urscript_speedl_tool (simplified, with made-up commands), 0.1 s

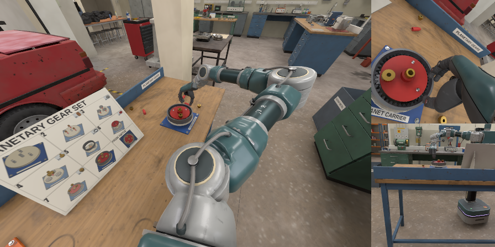R 4 442 607, -1 100 0, -85 -1 52, 39, tips 15 20 125, 24 73 126, 7 74 125, -10 41 66, -21 39 60. Base. Head -78 46. Camera 1395, 0 72 70, 100 0 0

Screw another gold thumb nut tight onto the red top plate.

speedl(in_tool([-0.224, -0.047, 0.029, -0.05, 0.06, 0.33]), a=5)
rq_move(152)
set_thumb([0.000, 0.000, 0.000])
set_index([0.000, 0.000, 0.000])
set_middle([0.000, 0.000, 0.000])
set_ring([0.000, 0.000, 0.000])
set_little([0.000, 0.000, 0.000])
set_base([0.000, 0.000, 0.00])
set_head([0.00, 0.00])
